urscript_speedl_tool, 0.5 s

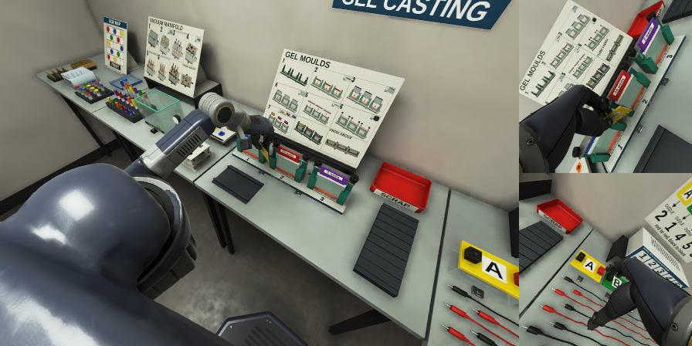R 540 413 40, 0 100 0, 60 0 80, 96, tips 15 -12 123, 21 106 124, 4 106 125, -13 107 122, -28 104 102. L 9 467 531, 2 97 23, -89 12 -44, 0, tips 15 -39 124, 24 -53 125, 6 -53 126, -10 -43 56, -22 -41 51. Base. Head 37 49. Camera 616, 0 75 66, 100 0 0

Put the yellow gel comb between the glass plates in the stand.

speedl(in_tool([0.000, 0.000, 0.000, 0.00, 0.00, 0.00]), a=5) # right
rq_move(0) # right
set_thumb([0.000, 0.000, 0.000]) # right
set_index([0.000, 0.000, 0.000]) # right
set_middle([0.000, 0.000, 0.000]) # right
set_ring([0.000, 0.000, 0.000]) # right
set_little([0.000, 0.000, 0.000]) # right
speedl(in_tool([-0.179, 0.004, 0.032, -0.11, -0.11, -0.79]), a=5) # left
rq_move(255) # left
set_thumb([0.000, 0.000, 0.000]) # left
set_index([0.000, 0.000, 0.000]) # left
set_middle([0.000, 0.000, 0.000]) # left
set_ring([0.000, 0.000, 0.000]) # left
set_little([0.000, 0.000, 0.000]) # left
set_base([0.000, 0.000, 0.000])
set_head([0.00, 0.00])
